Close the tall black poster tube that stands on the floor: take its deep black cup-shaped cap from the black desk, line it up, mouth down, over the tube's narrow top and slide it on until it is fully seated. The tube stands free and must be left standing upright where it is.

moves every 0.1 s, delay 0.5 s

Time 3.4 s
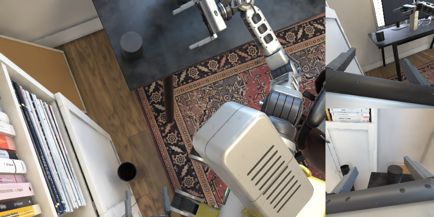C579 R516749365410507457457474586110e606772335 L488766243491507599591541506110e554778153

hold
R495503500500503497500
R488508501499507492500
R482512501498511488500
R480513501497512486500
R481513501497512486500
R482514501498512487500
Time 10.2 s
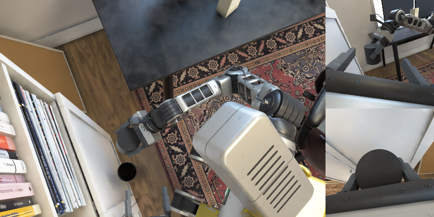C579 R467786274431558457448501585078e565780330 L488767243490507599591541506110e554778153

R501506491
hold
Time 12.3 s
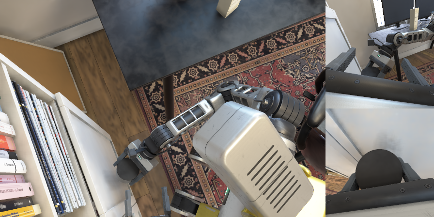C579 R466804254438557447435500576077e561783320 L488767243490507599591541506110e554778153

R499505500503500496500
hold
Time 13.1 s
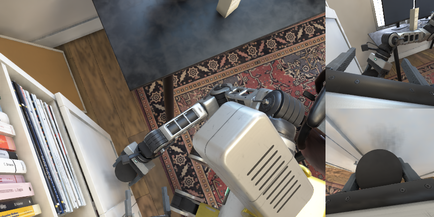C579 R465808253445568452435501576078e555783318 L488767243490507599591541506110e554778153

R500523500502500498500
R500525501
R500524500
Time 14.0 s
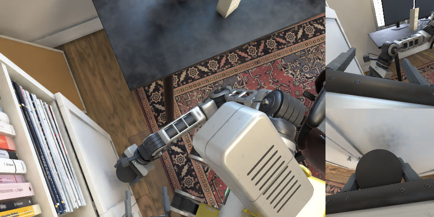C579 R465822253447571455435500576078e556784315 L488767243490507599591541506110e554778153

R503511502
R503505502
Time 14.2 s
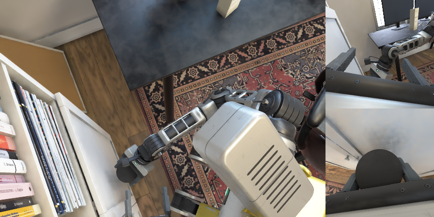C579 R464823253446571454435500576078e556784315 L488766243490507599591541506110e554778153

R503502502
hold
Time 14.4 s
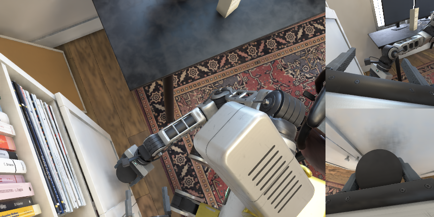C579 R464823252446570454435500576078e556784315 L488766243490507599591541506110e554778153

hold
hold
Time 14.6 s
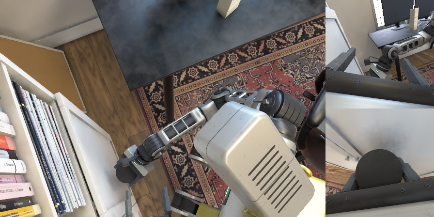C579 R464823252446570454435500576077e556784315 L488767243490507599591541506110e554778153

R500502501501500499520
hold
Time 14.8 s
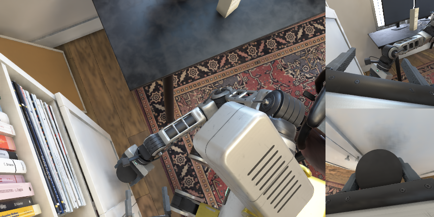C579 R465823253446571454435500576077e556784315 L488767243490507599591541506110e554778153

hold
hold
hold
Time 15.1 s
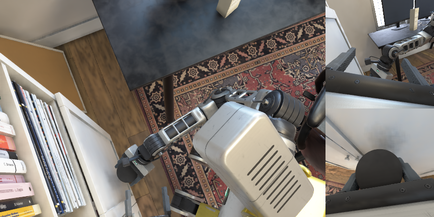C579 R465823253446571454435500576077e556784315 L488766243490507599591541506110e554778153

R503495502
R507487506
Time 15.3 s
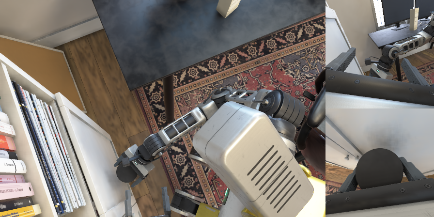C579 R465824253447571454435500576097e556784315 L488766243490507599591541506110e554778153

R512479510
R515472513
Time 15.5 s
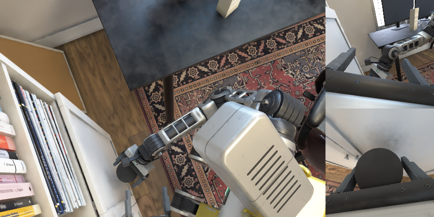C579 R465824253447572455435500576097e556784315 L488766243490507599591541506110e554778153

R516467514
R515464514
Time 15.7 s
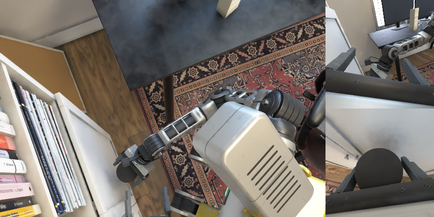C579 R465823253447572455435500576097e556784316 L488766243490507599591541506110e554778153

R514463512
R512463510
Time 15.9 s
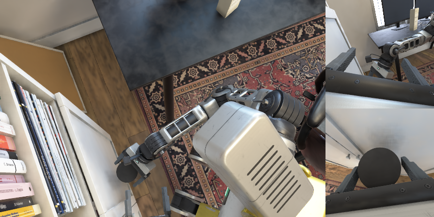C579 R468819255447572455435500576097e558783318 L488766243491507599591541506110e554778153

R509468508
R506476506
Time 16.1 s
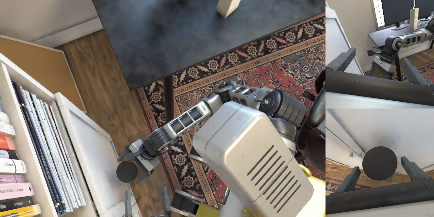C579 R471812258447572455435500576097e560782322 L488766243491507599591541506110e554778153

R503486503
hold
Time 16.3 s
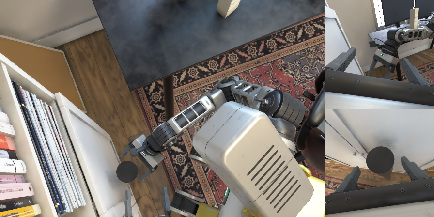C579 R474804261447572455435500576097e562781326 L488766243491507599591541506110e554778153

hold
hold
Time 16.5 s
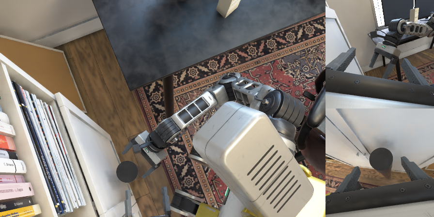C579 R477797263447572455435500576097e561780328 L488766243491507599591541506110e554778153

hold
hold
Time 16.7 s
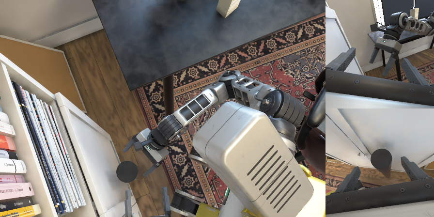C579 R477793264447572455435500576097e561779329 L488766243490507599591541506110e554778153

hold
hold
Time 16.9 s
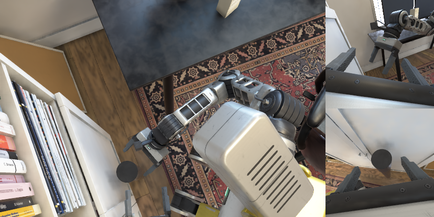C579 R477793264447572455435500576097e561779329 L488766243490507599591541506110e554778153

hold
hold
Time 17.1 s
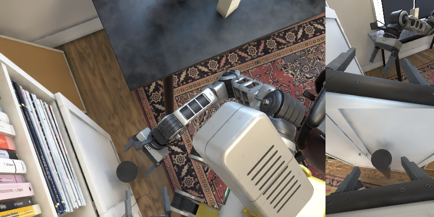C579 R477793264447572455435500576097e561779329 L488766243490507599591541506110e554778153

hold
hold
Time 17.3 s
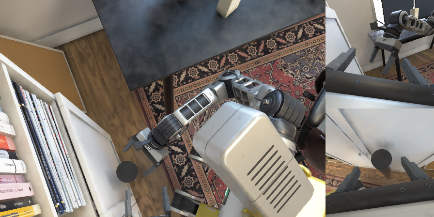C579 R477793264447572455435500576097e561779329 L488766243490507599591541506110e554778153

hold
hold
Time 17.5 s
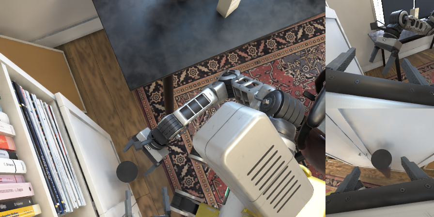C579 R477793264447572455435500576097e561779329 L488766243490507599591541506110e554778153

done
